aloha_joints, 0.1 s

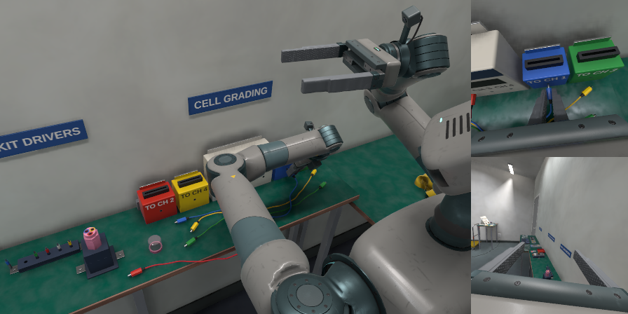R joints 94 17 -29 136 -109 75 53, 383 78 580, 33 94 -7, 94 -33 0, 128. L joints 81 -5 -88 89 -129 95 92, 631 -172 52, 50 0 -87, 0 -100 0, 14. Torso joints 678. Camera -83 455 820, 70 -38 -61, -46 -89 3
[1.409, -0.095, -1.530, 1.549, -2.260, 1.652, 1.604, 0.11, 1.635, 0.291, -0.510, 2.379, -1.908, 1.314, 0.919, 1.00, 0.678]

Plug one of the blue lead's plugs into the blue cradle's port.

[1.412, -0.093, -1.528, 1.520, -2.260, 1.632, 1.579, 0.00, 1.634, 0.292, -0.510, 2.378, -1.908, 1.313, 0.918, 1.00, 0.678]
